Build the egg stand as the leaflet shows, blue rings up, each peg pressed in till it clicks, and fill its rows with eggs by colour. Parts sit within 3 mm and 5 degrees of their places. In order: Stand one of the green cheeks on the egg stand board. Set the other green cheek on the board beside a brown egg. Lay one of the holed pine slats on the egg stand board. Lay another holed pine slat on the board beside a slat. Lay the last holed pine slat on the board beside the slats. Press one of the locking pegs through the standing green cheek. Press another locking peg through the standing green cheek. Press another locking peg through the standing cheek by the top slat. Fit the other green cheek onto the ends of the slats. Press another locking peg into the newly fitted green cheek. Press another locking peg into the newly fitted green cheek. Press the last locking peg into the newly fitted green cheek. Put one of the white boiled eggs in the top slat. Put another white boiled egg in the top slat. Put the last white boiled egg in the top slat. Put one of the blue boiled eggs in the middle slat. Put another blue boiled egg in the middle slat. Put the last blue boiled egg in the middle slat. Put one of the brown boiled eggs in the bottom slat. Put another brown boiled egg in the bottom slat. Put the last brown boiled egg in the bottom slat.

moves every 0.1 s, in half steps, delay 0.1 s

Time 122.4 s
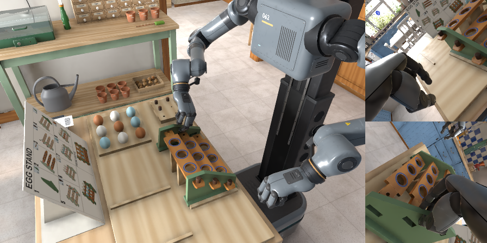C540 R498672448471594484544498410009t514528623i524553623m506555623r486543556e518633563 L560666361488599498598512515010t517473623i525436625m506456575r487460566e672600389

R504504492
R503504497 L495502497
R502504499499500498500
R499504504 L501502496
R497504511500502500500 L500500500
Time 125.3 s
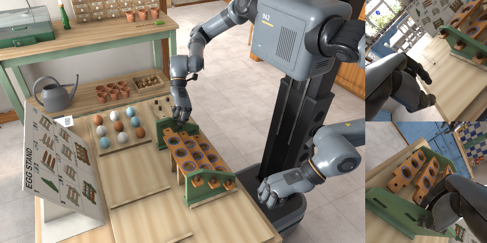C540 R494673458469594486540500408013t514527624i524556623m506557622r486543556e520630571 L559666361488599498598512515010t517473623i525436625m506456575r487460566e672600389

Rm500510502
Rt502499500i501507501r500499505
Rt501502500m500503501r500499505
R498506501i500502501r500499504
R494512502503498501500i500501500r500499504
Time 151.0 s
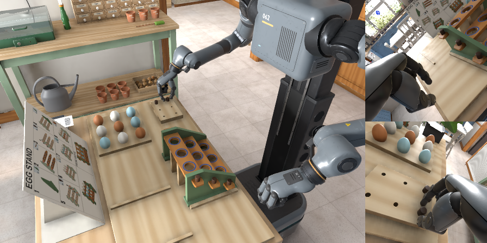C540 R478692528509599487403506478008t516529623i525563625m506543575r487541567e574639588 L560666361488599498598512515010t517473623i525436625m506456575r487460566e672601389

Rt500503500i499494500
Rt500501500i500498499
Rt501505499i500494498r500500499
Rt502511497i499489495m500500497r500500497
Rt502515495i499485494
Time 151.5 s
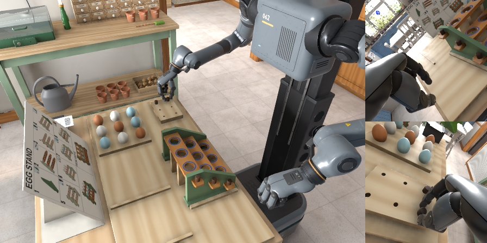C540 R478692528509599487403506478004t516530624i525559625m506543575r487541567e574639588 L560666361488599498598512515010t517473623i525436625m506456575r487460566e672601389

Rm500500497r500500497
R502486499t503515495i499485494m500500497r500500497
R502462499m500500497r500500497
R504446486t504514496m500500497r500500497
R511442456500502500500
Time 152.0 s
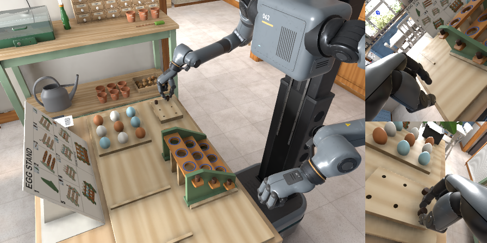C540 R478688528509599487403506478001t515533623i524557625m506543570r487541562e574638589 L559666361488599498598512515010t517473623i525436625m506456575r487460566e672601389

R518450429499502498500m500500497r500501497
R521464411499504498500
R523474404497504499500
R524476401497502499500m500501498r500501498
R525476403497502499500
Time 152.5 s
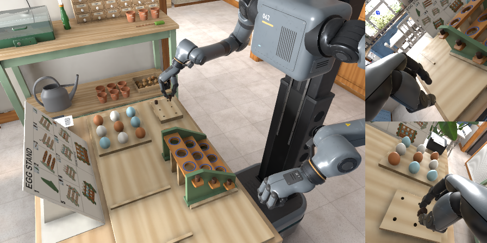C540 R483677510509599486402506481001t515532623i524557625m506544566r487542558e567644582 L560666360488599498598512515010t517473623i525436625m506456575r487460566e672601389

R524476401497502499500
R524476401497502499500e454526439
R524476401497502499500e452524434
R525476403497504499500e456522426
R525476403e461518420
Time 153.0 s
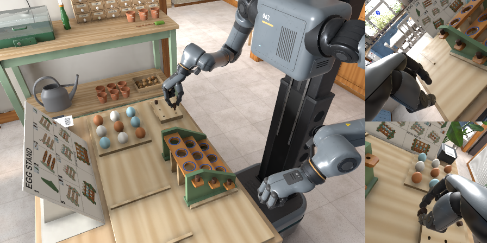C540 R489670483509598484402506483002t515532623i524557625m506545564r486542556e556652566 L560666360488599498598512515010t517473623i525436625m506456575r487460566e672601389

R525476403497502499500e464512417
R524476408497502499500e466508418
R521484419499502498500
R518498433499502498500
R513514451
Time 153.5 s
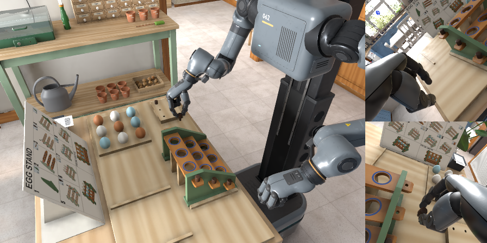C540 R495664458510598482401507485002t515532623i524557625m506545564r486542556e547655545 L560667360488599498598512515010t517473623i525436625m506456575r487460566e672601389

R509526472
R504524488t506514496m500501499
hold
hold
hold
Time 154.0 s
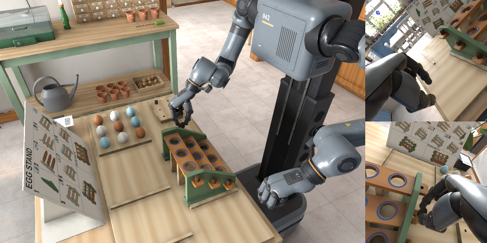C540 R497668451510598482401508486003t516532623i524557625m506545564r486542556e547656540 L560666361488599498598512515010t517473623i525436625m506456575r487460566e672601389

R501510496
R501520491
R502520493
R501512496
hold
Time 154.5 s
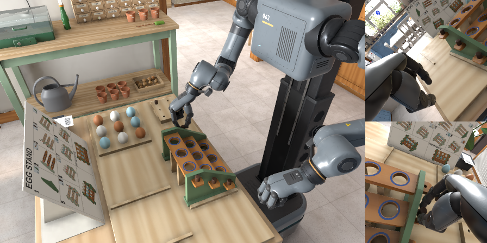C540 R498671450510598482401508486003t517532623i524557625m506545563r486542556e547656540 L560666360488599498598512515010t517473623i525436625m506456575r487460566e672601389

hold
Rt503515496
hold
hold
R500502500
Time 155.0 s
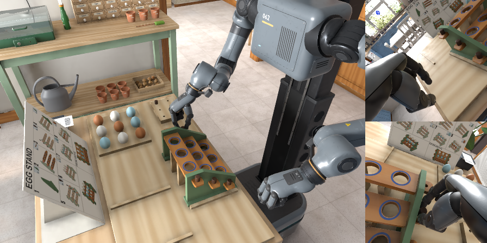C540 R498672449510598482401508486003t516532623i524558625m506545563r486542556e547656540 L560666361488599498598512515010t517473623i525436625m506456575r487460566e672600389

R500504500
R500506500
R500508500
hold
hold
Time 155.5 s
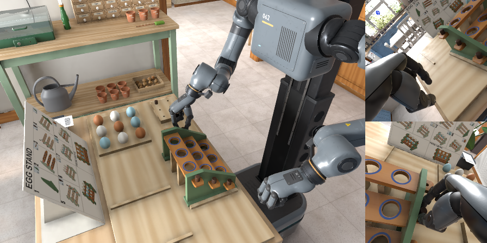C540 R498673449510598482401508486003t516532623i524558625m506545563r486542556e548656541 L560666361488599498598512515010t517473623i525436625m506456575r487460566e672600389

hold
R500504500502502499500t504522492i498478490m500499500
R499506498504502499500t505527489i498473486
R499510498t506528488i498472485
R500514500
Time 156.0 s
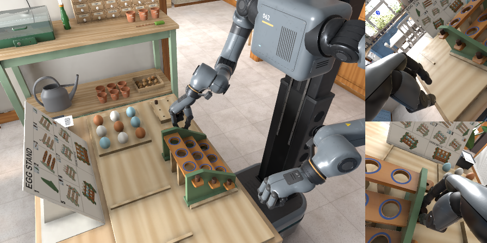C540 R498674449510598483401508487001t514533623i524557624m506545563r486542556e548656540 L560666361488599498598512515010t517473623i525436625m506456575r487460566e672600389

R501518502
R499518503
R499522503
R499526503
R499530503
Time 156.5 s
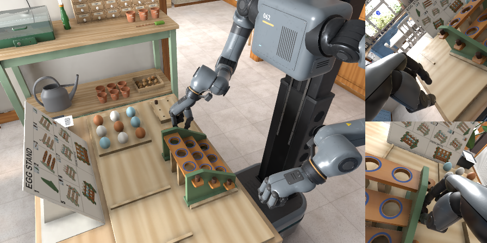C540 R498675449510598482401508487000t514534622i524557624m506545563r486542556e548656540 L560666361488599498598512515010t517473623i525436625m506456575r487460566e672600389

R499530503t506526489
R499526503
hold
R499516503
R499512503
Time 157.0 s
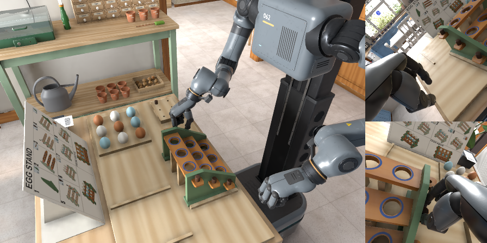C540 R498677449510598482401507487000t513534622i524556624m506545563r486542556e549656541 L560666361488599498598513515010t517473623i525436625m506456575r487460566e672601389

R499510503
R499506503e493498504
hold
hold
R499504504t506521493i498479490
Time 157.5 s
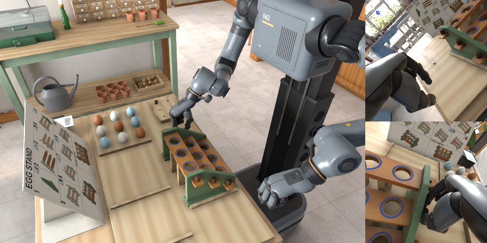C540 R498677449510598483401508487000t512533622i524556624m506545563r486542556e548656541 L560666360488599498598512515010t517473623i525436625m506456575r487460566e672601389

R499500504t502507498i499493497
R499498504t500499500i500501500
R497498505t500499500i500501500
R497498505t500499500i500501500
Rt500498500i500501500
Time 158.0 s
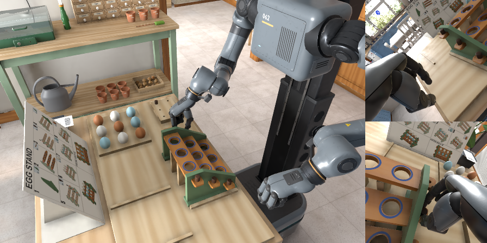C540 R497676449510598483401508487004t512531622i525558624m506545563r486542556e548656541 L559666360488599499598512515010t517473623i525436625m506456575r487460566e672601389

R501498502t500497500i500503500
hold
Rt501499500i500503500m500500502r500499502
Rt503500500i500503500m500500506r500499505
R499498503t504498501i501505500r500499505
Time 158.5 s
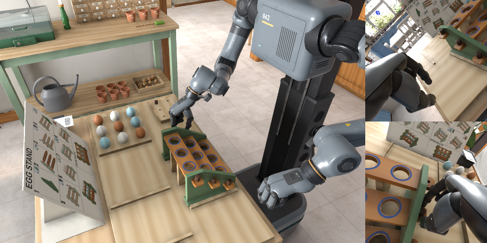C540 R497676450511598483401508487008t512528623i525562624m506544565r487542557e548656541 L559666360488599498598512515010t517473623i525436625m506456575r487460566e672600389

R496484514m500500506r500499506
R492472528t502498501m500500505r500499505
R486464547m500499505r500499504
R479464564500498500500
R470482580r500500501
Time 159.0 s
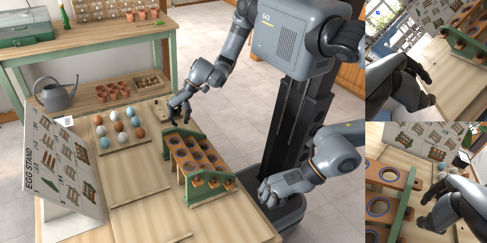C540 R495670457510598483401508487012t516526624i525566624m506544574r487540566e548656544 L560667360488599499598512515010t517473623i525436625m506456575r487460566e672601389

R462502589503496501500r500500501
R458510594e515484575
R458512594501498502500e517480575
R458512594501498502500
R458512594501496502500
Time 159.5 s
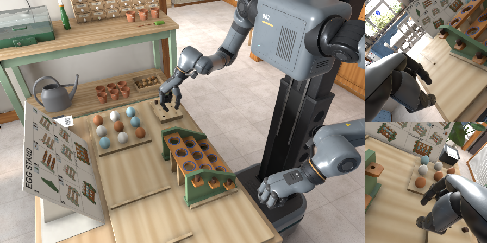C540 R486670479510598484402508484012t516526624i525566624m506543575r487540567e551652562 L560666361488599498598512515010t517473623i525436625m506456575r487460566e672600389

R458512594501496502500
R458512594
R458512594503498501500
R458512594503496503500
R459510592
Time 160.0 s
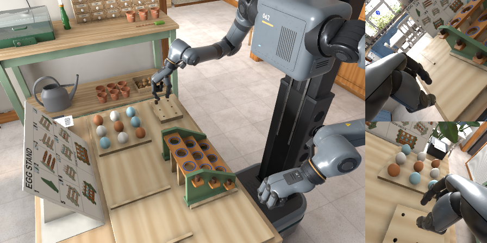C540 R474674507509599486402506481012t516526624i525566624m506543575r487540567e557646577 L560666361488599499598512515010t517473623i525436625m506456575r487460566e672600389

R462510587501498502500
R466512575
R472516560501498502500
R482522535
R494528515
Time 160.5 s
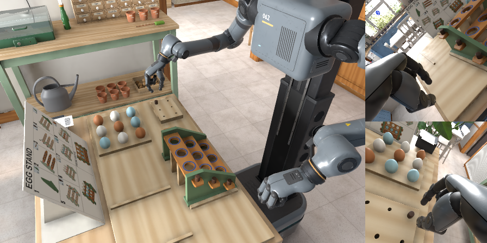C540 R465678527508599486403505478012t516526624i525566624m506543575r487540567e560640585 L560666361488599498598512515010t517473623i525436625m506456575r487460566e672600389

R501522502
R500508500
hold
hold
R501514489
R499530479
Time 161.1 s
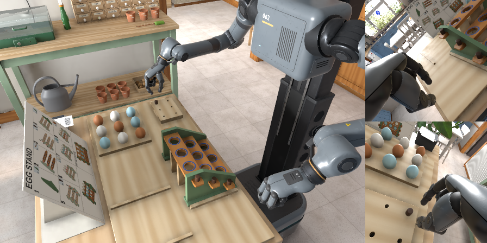C540 R464681527508599487402505479012t516526624i525566624m506543575r487540567e561641585 L560666361488599498598512515010t517473623i525436625m506456575r487460566e672600389

R501538477
R500536481
R501532489
R501524496
R502514499
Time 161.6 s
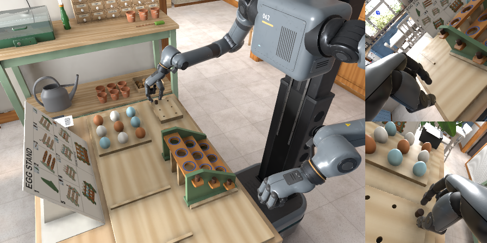C540 R464690523508599487402505478012t516526624i525566624m506543575r487540567e561644581 L560666360488599498598512515010t517473623i525436625m506456575r487460566e672600389

R500504500
hold
hold
Rt501506500i500497501
hold
Rt500505500i499495500
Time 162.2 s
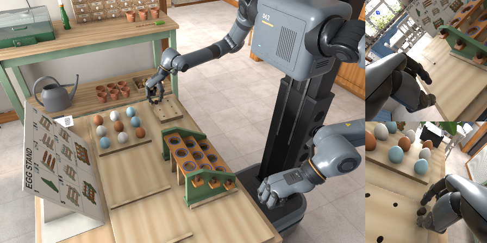C540 R464692523508599487402505479009t517529624i525565625m506543575r487540567e561644581 L560666361488599498598512515010t517473623i525436625m506456575r487460566e672600389

Rt500505500i500493500
Rt500505500i500494500
Rt500501499i500498499
Rt501506498i500493497m500500499r500500499
Rt501512496i499488495m500500497r500500497
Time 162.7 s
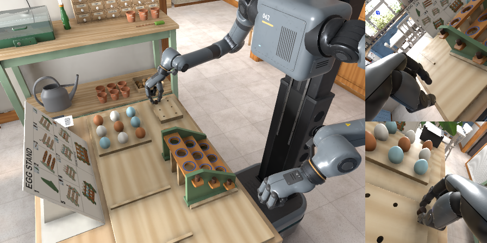C540 R464691523508599487402505479003t517532624i525560626m506543575r487540567e561644581 L560666361488599498598512515010t517473623i525436625m506456575r487460566e672600389

Rt502516495i499485494
Rm500500497r500500497
R500486500m500500497r500500497
R500462500t504515495m500500497r500500497e490488514
R503442484m500500497r500500497
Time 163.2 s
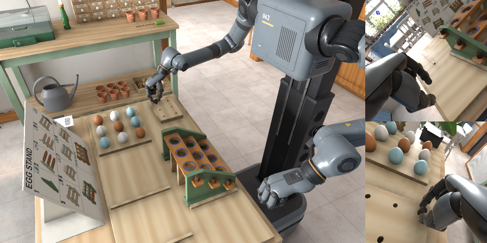C540 R464689522508599487402505479001t515534623i525559624m506543570r487540562e561644581 L560666361488599498598512515010t517473623i525436625m506456575r487460566e672600389

R511438456499500498500
R517444431499502498500m500500497r500501497
R521454413497502499500
R523460404497502497500i499485494m500500497
R523462404497504497500m500501498r500501499
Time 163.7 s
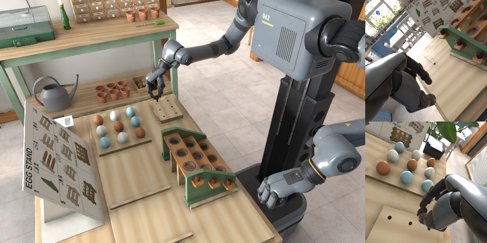C540 R468675507509599485402506480001t515534623i525559625m506544566r487541558e556645578 L560666360488599498598512515010t517473623i525436625m506456575r487460566e672601389

R523464406497504497500
R523464406496502499500
R525464403496502499500t505515495m500501499r500501499
R525464403497502497500
R523464404497502497500
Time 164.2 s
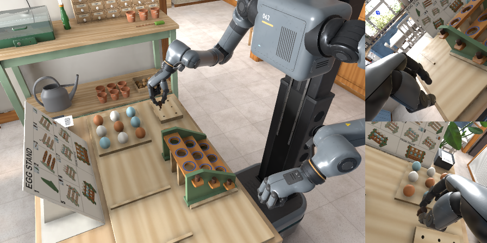C540 R474665481510598482402506483001t516534623i525559625m506545564r486542557e545650563 L560666361488599498598512515010t517473623i525436625m506456575r487460566e672601389

R523464406496502499500
R524464408496504499500
R523464410e464494425
R520472415497502499500e471492434
R518488429496502499500e484494446
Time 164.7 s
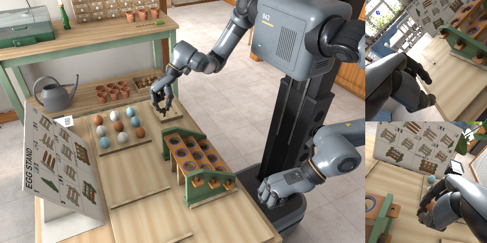C540 R480656458510597479401507485002t516534623i525559625m506545563r486543556e536651543 L560666361488599498598512515010t517473623i525436625m506456575r487460566e672601389

R516506446
R510520467
R506522485
R503512497
R500504500
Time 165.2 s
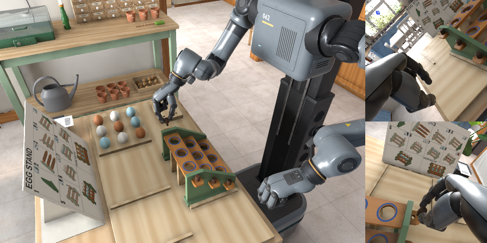C540 R483658445510597477401507486002t516534623i525559625m506545563r486543556e534651535 L560666360488599498598512515010t517473623i525436625m506456575r487460566e672601389

hold
hold
R501510497
R503518495
R504518492
R503512495
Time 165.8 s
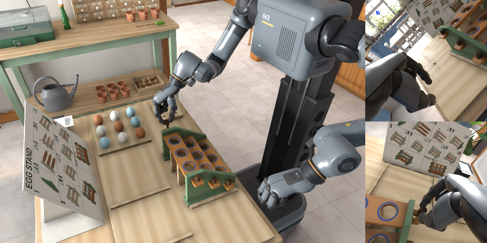C540 R483660445510597477401507486002t516534623i525559625m506545563r486543556e535651535 L560666361488599498598512515010t517473623i525436625m506456575r487460566e672601389

hold
hold
hold
hold
R500502500
R500504500
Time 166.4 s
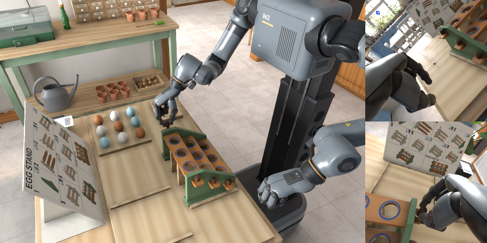C540 R484662444510597477401507486002t516534623i525559625m506545563r486543556e535651535 L560666361488599498598512515010t517473623i525436625m506456575r487460566e672600389

R500506500
R500506500
R500504500
hold
hold
R501502497505500503500t506523491i498478490
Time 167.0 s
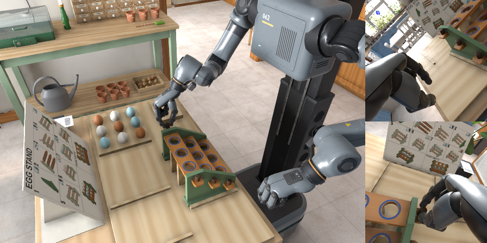C540 R484663444510597477401507486002t516534623i525559625m506545563r486543556e536651535 L560666361488599498598512515010t517473623i525436625m506456575r487460566e672600389

R503506497508500506500t507528488i498473486
R503508497508500506500
R501512497508500504500
R500518500i498473486
R500520500
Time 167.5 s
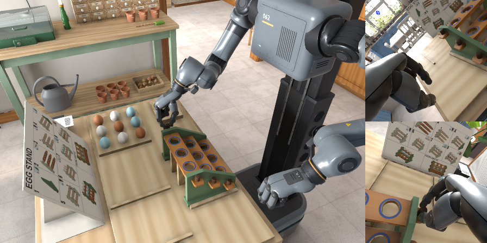C540 R484664444506598483401504486001t516535623i525559624m506545563r486543556e535651534 L560666361488599498598512515010t517473623i525436625m506456575r487460566e672600389

R500520500
R500524500
R501526502
R499528503
hold
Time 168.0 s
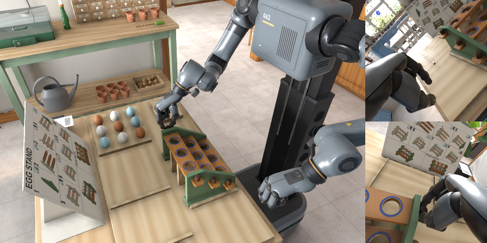C540 R484667443506598483401504486001t516535623i525559624m506545563r486543556e535651534 L560666361488599498598512515010t517473623i525436625m506456575r487460566e672601389

hold
R498516501
R498512501
R499508503
R499506503
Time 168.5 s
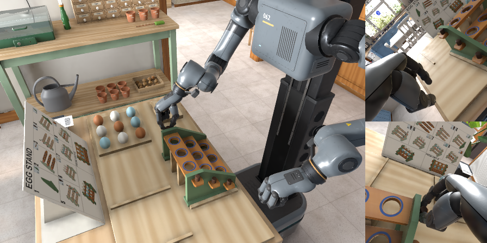C540 R484667443506598483401504486001t516535623i525559624m506545563r486543556e535651534 L560666361488599498598512515010t517473623i525436625m506456575r487460566e672601389

hold
hold
R499502503t505514495i499486494
R499500503t500499500i500499500
R499498503i500501500
R499496503t500499500i500501500
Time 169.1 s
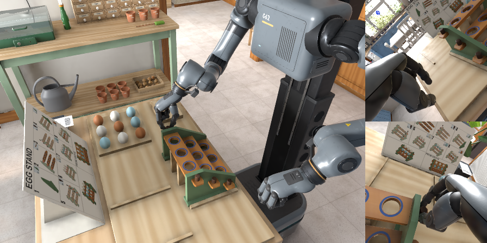C540 R484666443507598483401504486003t515533623i525560625m506545563r486543556e535651534 L560666360488599498598512515010t517473623i525436625m506456575r487460566e672601389

Rt500499500i500502500
R497494505t500498500i500502500
R495484516t501490500i501509500m500499504r500499504
R492472528t501486500i501514500m500498507r500499505e491496518
R478468535499492504500t501486500i501513500m500498507r500499505
